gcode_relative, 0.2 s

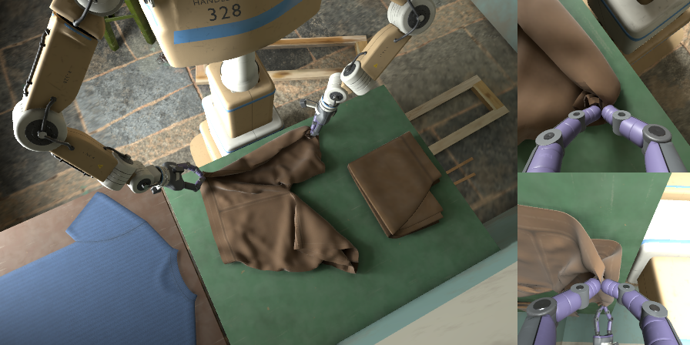R 237 -255 96, 0 64 -77, -100 1 0, 0, tips 0 -12 145, 0 4 146. L 227 178 32, 0 -18 -98, -82 57 -10, 0, tips 0 6 146, 0 -10 148. Base. Camera 635 -254 1159, -29 15 -94, 44 90 1

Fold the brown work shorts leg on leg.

T2 G91 G1 X0.0 Y0.0 Z0.0 A0.0 B0.0 C0.0 S32.0
T2 M100 (thumb) 0.0 19.5 1.6
T2 M100 (index) 0.0 -21.1 2.9
